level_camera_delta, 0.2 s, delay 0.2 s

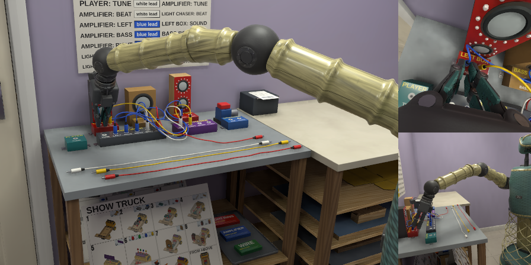R -315 440 1329, -22 89 39, 91 3 42, 11. Base. Camera 503, 1 34 94, 100 -3 0

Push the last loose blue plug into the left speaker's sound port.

R501514501499500499489
